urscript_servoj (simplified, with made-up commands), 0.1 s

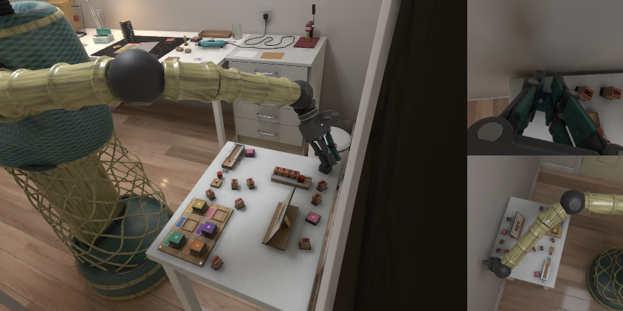R joints 100 -5 54 59 81 63 95, 984 144 819, 52 -23 -82, -39 -92 1, 13. Torso joints 586. Base. Camera 991 -582 1427, -33 70 -64, 93 35 -10
servoj([1.7388, -0.0926, 0.9342, 1.0318, 1.4184, 1.0943, 1.6565])
rq_move(226)
set_torso([0.586])
set_base([0.000, 0.000, 0.0000])

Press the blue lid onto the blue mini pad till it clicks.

servoj([1.7359, -0.0932, 0.9323, 1.0316, 1.4163, 1.0928, 1.6591])
